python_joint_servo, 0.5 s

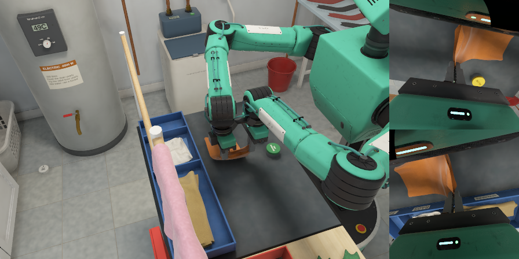R joints 101 12 -97 87 104 -84 -106, 574 45 104, -4 4 -100, 0 100 4, 4. L joints 108 25 -101 115 101 -82 87, 474 44 105, 4 4 -100, -1 -100 -4, 3. Torso joints 503. Base. Camera 828 675 923, -17 -68 -71, -96 29 -5
right.servo_j([1.769, 0.206, -1.699, 1.521, 1.817, -1.470, -1.851])
right.gripper.move(0.004)
left.servo_j([1.886, 0.433, -1.769, 2.008, 1.757, -1.432, 1.525])
left.gripper.move(0.003)
torso.move(0.503)
base.move(0.000, 0.000, 0.000)

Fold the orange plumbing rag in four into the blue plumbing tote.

right.servo_j([1.773, 0.218, -1.689, 1.528, 1.822, -1.471, -1.854])
right.gripper.move(0.006)
left.servo_j([1.893, 0.426, -1.761, 1.999, 1.775, -1.447, 1.522])
left.gripper.move(0.005)
